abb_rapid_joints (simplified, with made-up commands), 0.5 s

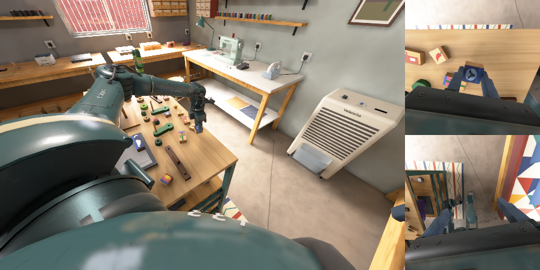R joints 114 57 -93 122 -70 97 -114, 356 -216 319, 0 0 -100, 0 -100 0, 110. L joints 91 59 -112 77 -85 69 -11, 502 418 89, 1 0 -100, -49 -87 0, 39. Torso joints 413. Base. Head 39 44. Camera 93 52 564, 56 46 -69, 64 -77 0
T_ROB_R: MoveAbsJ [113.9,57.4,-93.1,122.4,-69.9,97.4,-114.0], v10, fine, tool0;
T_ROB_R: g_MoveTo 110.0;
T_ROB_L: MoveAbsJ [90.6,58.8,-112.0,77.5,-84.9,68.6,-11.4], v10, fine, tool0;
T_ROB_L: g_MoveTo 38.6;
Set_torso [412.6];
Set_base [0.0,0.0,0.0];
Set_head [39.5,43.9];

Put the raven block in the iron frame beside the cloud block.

T_ROB_L: MoveAbsJ [94.5,85.0,-111.2,100.3,-92.0,73.3,-47.8], v300, fine, tool0;
T_ROB_L: g_MoveTo 28.7;
